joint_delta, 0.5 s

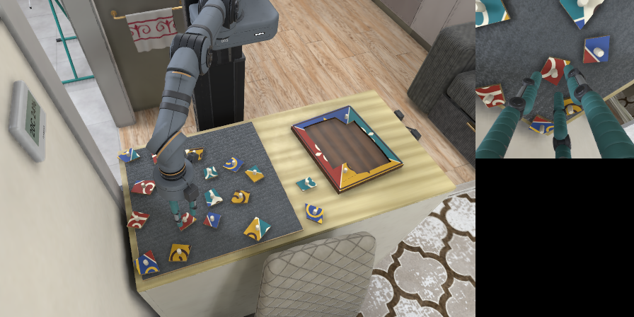R joints 20 9 75 42 -18 69 -48, 676 -314 61, 8 -3 -100, 1 100 -3, 42. Torso joints 887. Base. Camera 1136 -298 921, -56 19 -81, 31 95 0

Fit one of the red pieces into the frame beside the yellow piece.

R502498533488509476504475
